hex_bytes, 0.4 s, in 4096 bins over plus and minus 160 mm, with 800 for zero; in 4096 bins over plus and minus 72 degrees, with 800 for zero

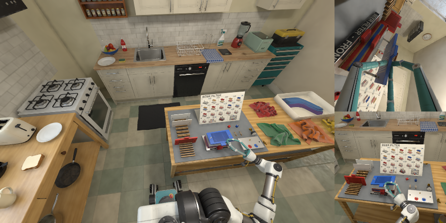R 475 851 353, -76 -6 65, 5 -100 -3, 7, tips 0 -16 198, 6 4 198, -5 4 199. Base. Camera 992, -1 79 61, 100 1 0

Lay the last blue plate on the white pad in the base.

7FF7528279247FE7F1D4D80077580F89E85A810733875809800800800
